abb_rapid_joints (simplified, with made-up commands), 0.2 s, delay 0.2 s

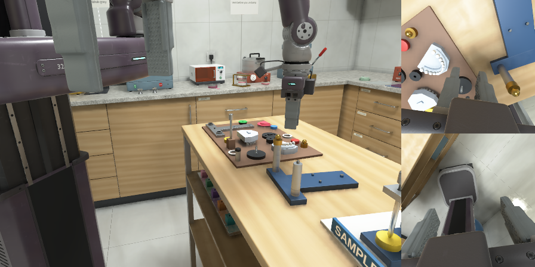R joints -8 2 16 131 0 31 8, 316 -151 1165, 0 0 -100, 0 -100 0, 94. L joints 25 50 10 104 2 15 -27, 408 350 980, 0 -1 -100, -2 -100 1, 26. Torso joints 883. Base. Camera 489 -351 1187, -42 85 -33, 90 44 -3
T_ROB_R: MoveAbsJ [-8.1,2.3,16.1,131.0,0.1,30.6,8.0], v10, fine, tool0;
T_ROB_R: g_MoveTo 94.0;
T_ROB_L: MoveAbsJ [25.0,50.3,10.0,104.5,1.5,15.2,-27.5], v10, fine, tool0;
T_ROB_L: g_MoveTo 26.4;
Set_torso [883.1];
Set_base [0.0,0.0,0.0];

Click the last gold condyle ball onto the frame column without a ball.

T_ROB_R: MoveAbsJ [-8.2,2.3,16.1,131.1,0.0,30.6,8.2], v10, fine, tool0;
T_ROB_L: MoveAbsJ [33.7,62.6,6.8,88.2,0.1,21.9,-46.7], v400, fine, tool0;
T_ROB_L: g_MoveTo 29.4;
